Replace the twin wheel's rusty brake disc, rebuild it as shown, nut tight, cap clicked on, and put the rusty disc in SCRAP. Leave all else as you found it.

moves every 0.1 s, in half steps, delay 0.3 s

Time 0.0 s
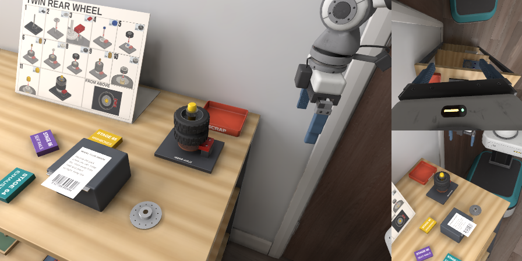C539 R563591368500600500483500401110e623482318

hold
R485494502500502500500
R460488509500506500460
R435484517500510500460
R417482522500514500460
R408480523500516500460
R406480524500514500460
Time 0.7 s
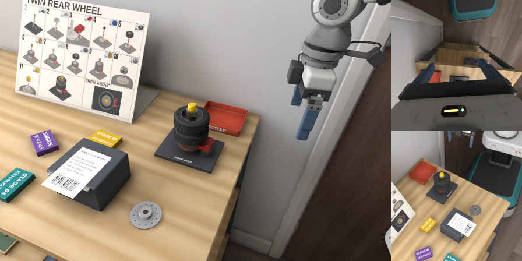C539 R558589369500600500480500402110e621483319

R408480523501514502460
R408482523501514502460
R408482523501514502468
R406482524499514503500
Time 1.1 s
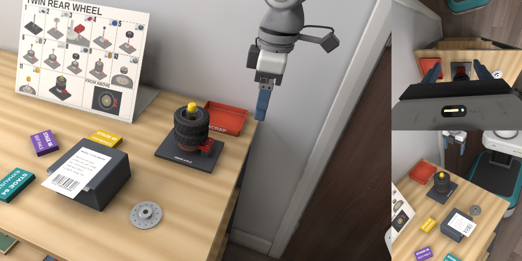C539 R538585375501600500469500405077e609486326

R408482523499514503500
R408484523500514500500
R420488520500514500500
R439492515501510502500
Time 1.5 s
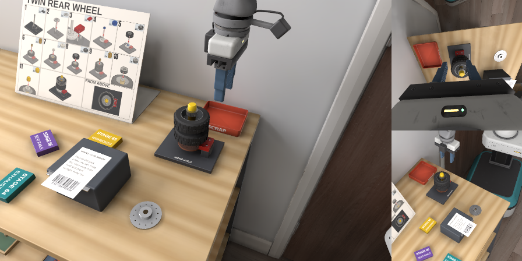C539 R517581380500600500459500409041e595493333

R465496508501506502500
R486498504
hold
hold
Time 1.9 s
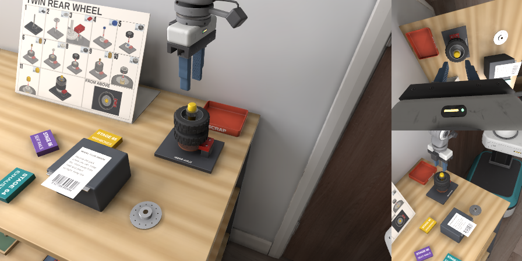C539 R502578384500600500451500413041e582502338

hold
R500506500
R500520500e500518500
R500534500e500536500
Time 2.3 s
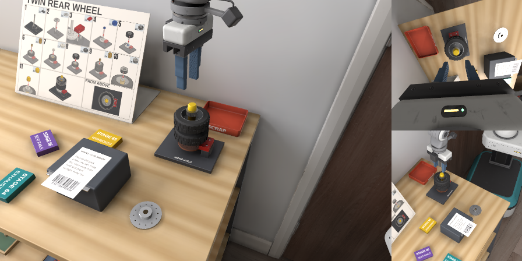C539 R501578384500600500450500413041e580503339

R502540499e502544499
R502532499e502536499
R500516500e500520500
hold
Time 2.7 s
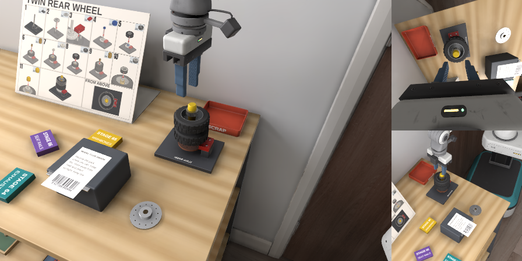C539 R501584384500600500450500413041e580507339

hold
hold
hold
hold
hold
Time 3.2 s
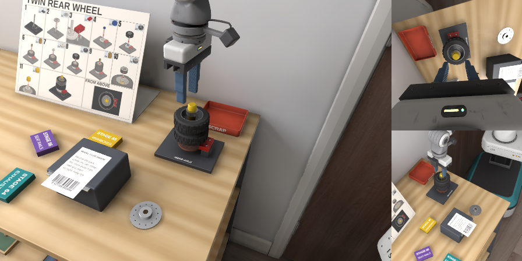C539 R501587384500600500450500413041e580512339

hold
R513512494
R522524491
R517528494
R506528498
R500518500
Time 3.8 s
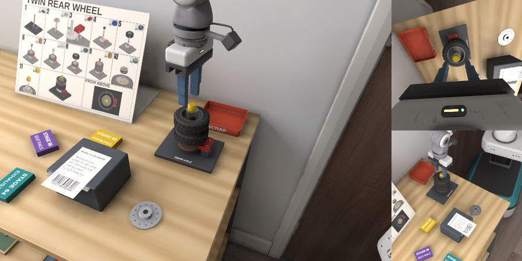C539 R503589383500600500450500413041e581511338

hold
hold
R500500500500500500460
hold
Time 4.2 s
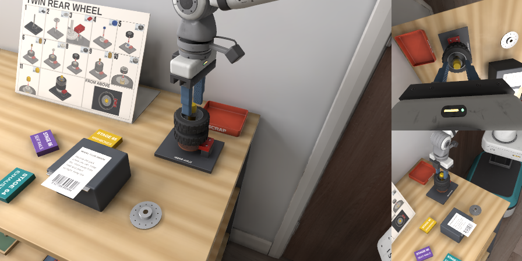C539 R504594383500600500450500413041e582511338

hold
hold
hold
hold
hold
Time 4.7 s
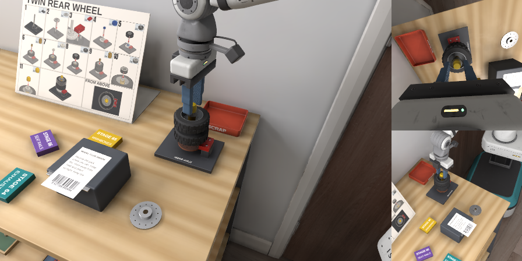C539 R504594383500600500450500413029e582511338

hold
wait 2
R500494500
R500490500
R500484500
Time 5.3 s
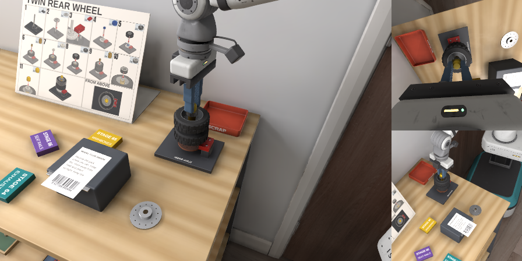C539 R504594383500600500450500413019e582511338

R502482499
hold
hold
R500500500
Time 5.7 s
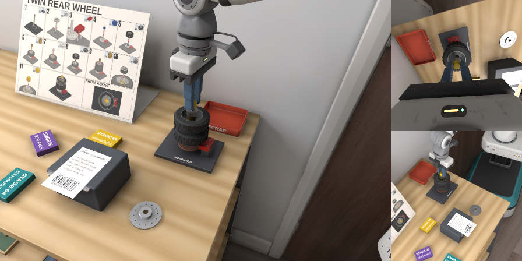C539 R504592383500600500450500413019e582510338

hold
R501500497500502500500
R509496485500510500500
R519496467500520500500
R525508453500526500500
R527524450498530501500
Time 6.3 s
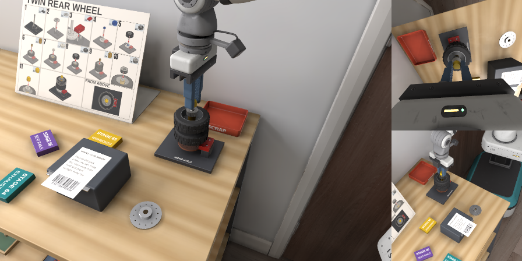C539 R504591383500600500450500413019e582510338

R527536450498532501500
R524540452500534500500
R522546456500534500500
R520552461500532500500
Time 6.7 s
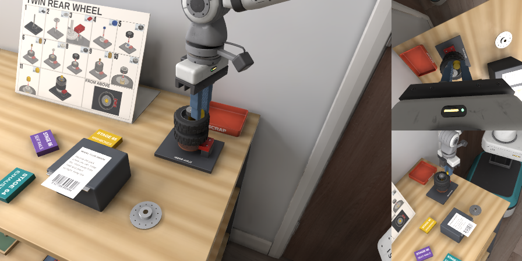C539 R509594374500600500435500424019e587506333

R520554464498532501500
R516556466498532501500
R513560473500532500500
R512564478500532500500
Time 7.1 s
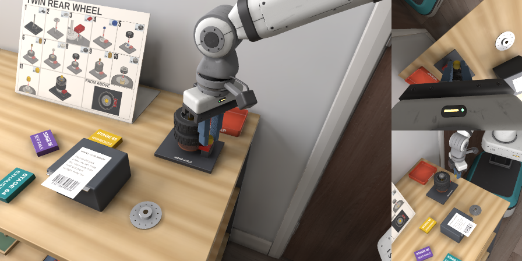C539 R514604364500600500418500443019e589503329

R509562485500532500500
R505556490500528500500
R501544494500518500500
R502530499
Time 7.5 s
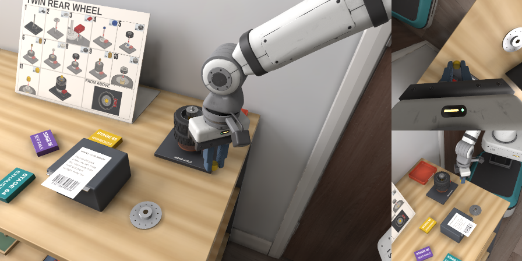C539 R517617358500600500406500465019e587504328

R500514500
R500504500
hold
hold
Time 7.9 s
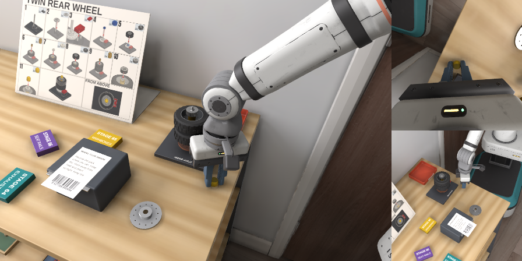C539 R518627356500600500402500479019e583507329

R500504500498500501512
hold
hold
hold
hold
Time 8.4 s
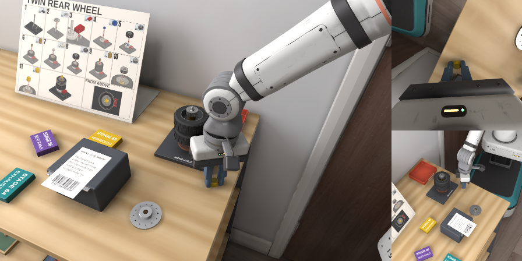C539 R518627356500600500402500479019e583507329

hold
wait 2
R501474502500506500514
R501444502500514500500
R498426504500524500500
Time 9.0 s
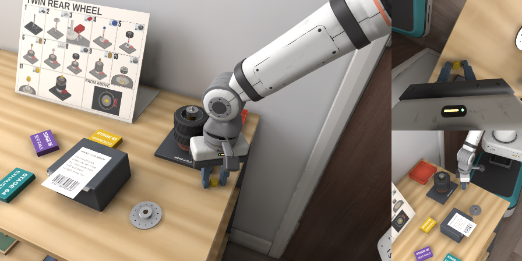C539 R518627356500600500402499479031e583507329

R495426508500532500500
R492426514500536500500
R490426521500536500500
R484432531500536500500
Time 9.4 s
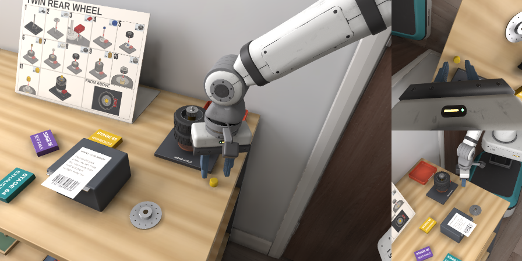C539 R518617357500600500401500489044e587504328

R480440539500536500500
R476448548499536498500
R472456556499534498500
R468468561500534500500
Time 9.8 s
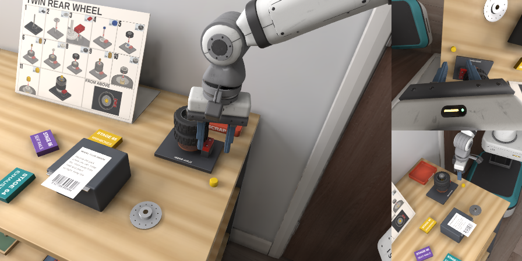C539 R515602361499600500401499516045e592502327

R467478561500534500500
R472492556500532500500
R477504546501526502500
R488506526503514501500
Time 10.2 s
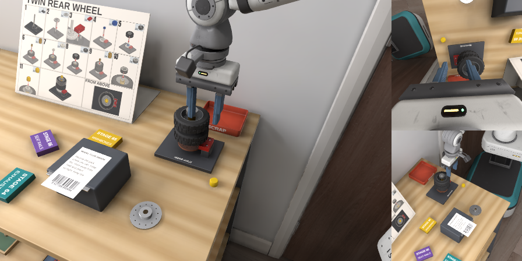C539 R509592373500600499409500542045e588505332

R496502509
R500500500500500500500
hold
hold
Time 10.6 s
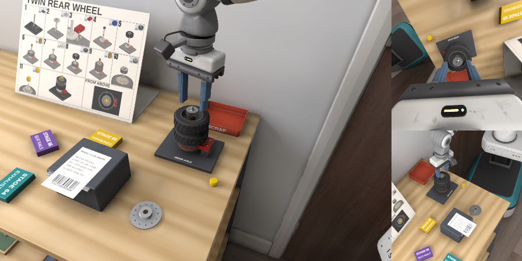C539 R504591383500600500419500558045e583510338

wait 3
R497512499
R497524499
R498526501
R500518500
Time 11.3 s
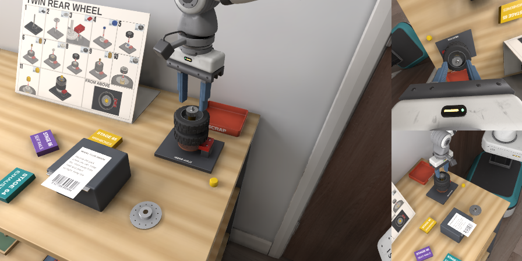C539 R504592383500600500419500558045e582510338

R500510500
R500504500
hold
R502500499500500500460
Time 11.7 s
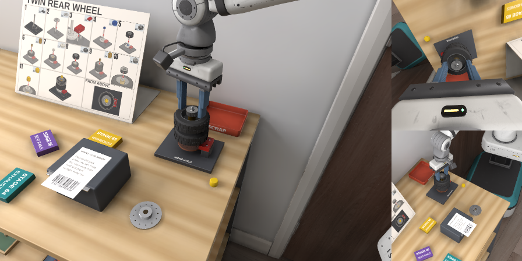C539 R504597383500600500419500558045e581511338

R500500500500500500460
R500500500500500500460
R500500500500500500461
hold
hold
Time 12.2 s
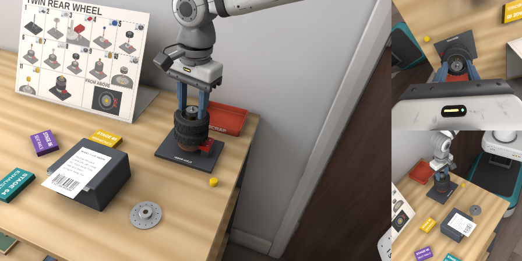C539 R504597383500600500419500558039e581511339

hold
hold
R500498500500454500500
R500498500500406500500
R500498500500390500500
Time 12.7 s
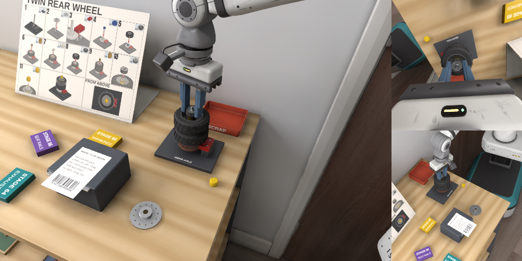C539 R504597383500600500419500558026e581511339

R500498500500390500500
R498498501500388500500
R498498501501388502500
R498500501501390502500
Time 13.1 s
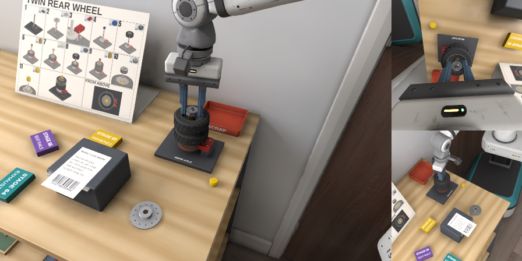C539 R504597383500600500400500508026e581511339

R498500501500390500500
R498500501500390500500
R497500499501390502500
R497500499501388502500
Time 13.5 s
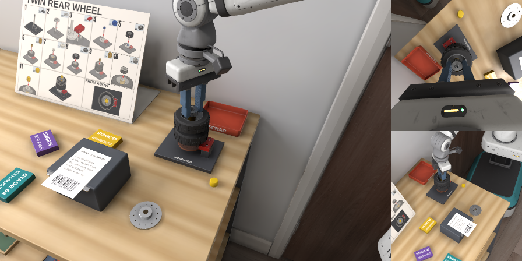C539 R504597383500600500428500431026e581511339

R497500499501388502500
R497500499501390502500
R497500499501390502500
R497500499501390502500
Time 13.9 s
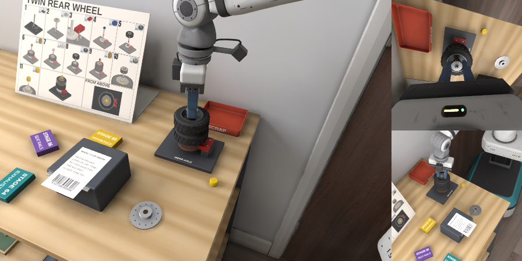C539 R504597383500600499503499400026e581511339

R499500498501390502500
R499500498501388502500
R499500498501388502500
R499500498501390502500
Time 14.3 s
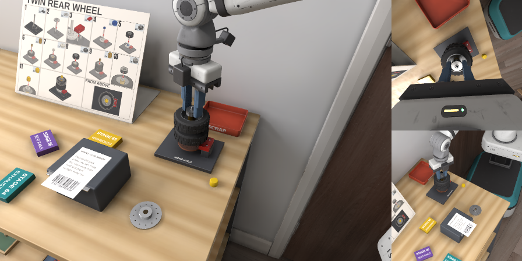C539 R504597383500600499576499435026e581511339

R499500498501390502500
R499500498500390500500
R501500497500396500510
R501500497500436500500
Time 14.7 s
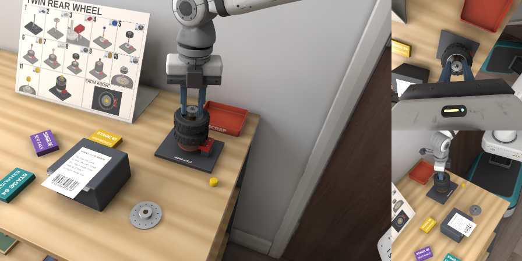C539 R504597383500600500599500513026e581511339

R501498497500486500500
R501498497500542500500
R500498500500588500500
R501500502500608500500
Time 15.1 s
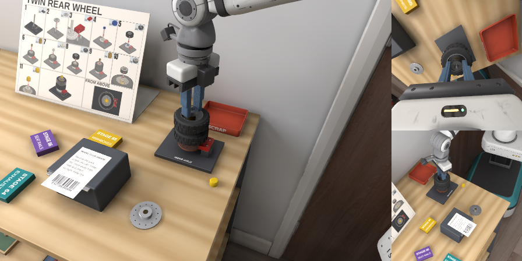C539 R504597383500600500568500573028e581511339

R501500502500610500500
R500500500500610500500
R500500500500610500500
R500500500500610500500
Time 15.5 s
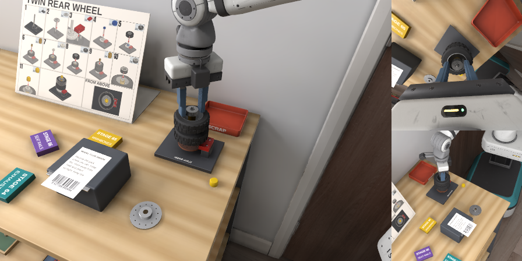C539 R504597383500600500596500529036e581511338

R500500500500612500500
R500500500500612500500
R500498500498610501500
R500498500498610501500
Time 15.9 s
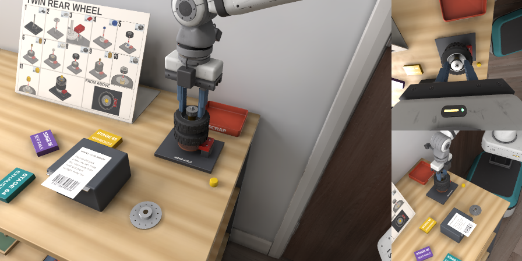C539 R504597383500600500586500448036e581511339

R500500500500610500500
R500500500500610500500
R502500499500610500500
R502498499500610500500
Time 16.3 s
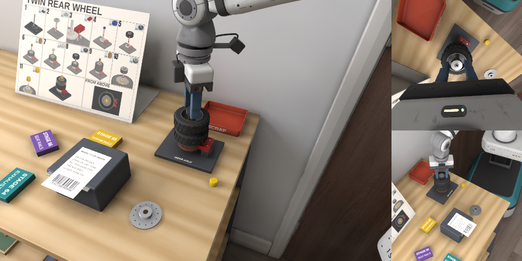C539 R504597383500600499518499402036e581511339

R500500500500610500500
R500500500498612501500
R500500500498612501500
R500498500500610500500
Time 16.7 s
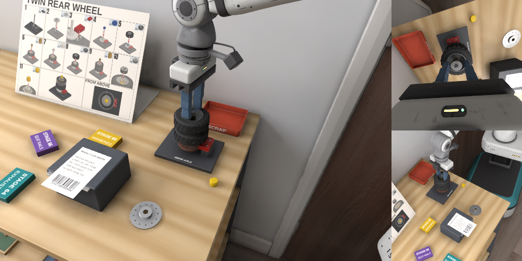C539 R504597383500600500440500420036e581511338

R500500500500610500500
R500500500500610500500
R501500502500610500500
R500500500500610500500
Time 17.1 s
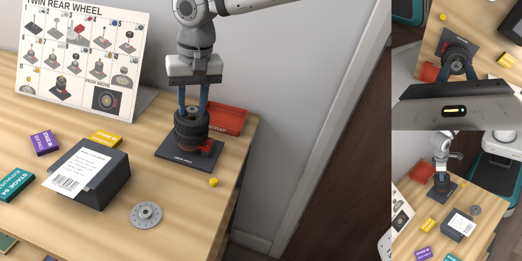C539 R504597383500600500400500492036e581511338

R500500500498610501500
R500498500498610501500
R500498500500610500500
R500500500500610500500
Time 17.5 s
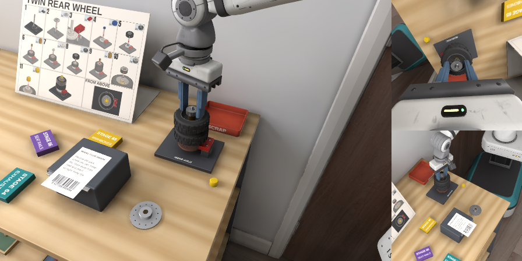C539 R504597383500600500427500569036e581511339

R502500499500604500500
R502500499500564500500
R500498500500522500500
hold
